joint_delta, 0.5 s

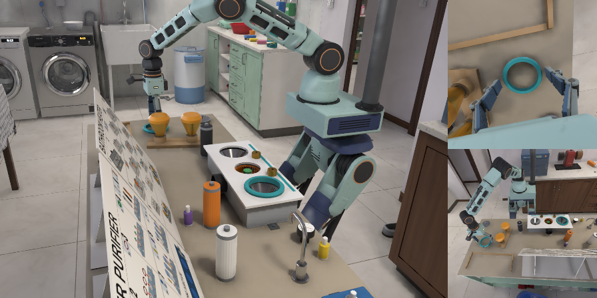R joints 6 57 -34 78 34 56 -50, 563 -268 849, 0 -1 -100, 4 -100 1, 110. Torso joints 353. Base. Camera 753 1117 1361, -29 -86 -41, -95 31 2

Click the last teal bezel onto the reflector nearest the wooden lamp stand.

R502505504502502492498500 B500500500
